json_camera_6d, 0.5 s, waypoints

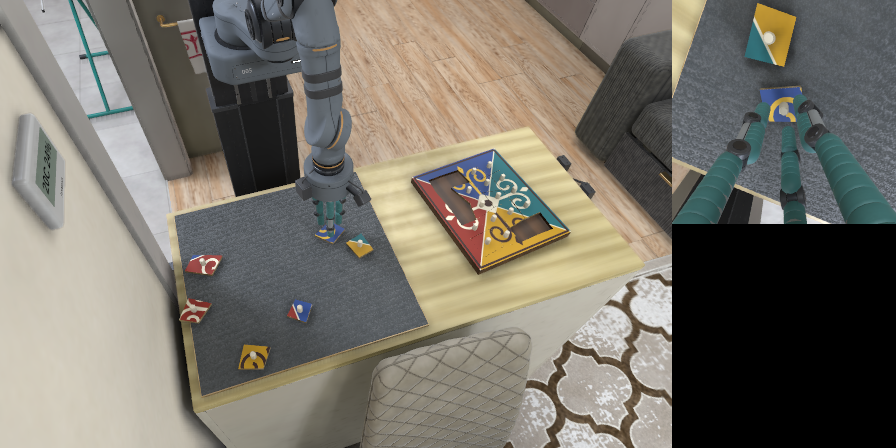R -14 -1 1080, 0 59 81, 6 80 -59, 32. Base. Camera 921, 0 -59 -81
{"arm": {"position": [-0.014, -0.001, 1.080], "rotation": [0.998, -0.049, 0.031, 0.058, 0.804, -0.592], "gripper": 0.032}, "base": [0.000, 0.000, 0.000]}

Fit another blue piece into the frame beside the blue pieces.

{"arm": {"position": [-0.013, 0.010, 1.094], "rotation": [0.998, -0.044, 0.038, 0.058, 0.804, -0.592], "gripper": 0.017}, "base": [0.000, 0.000, 0.000]}
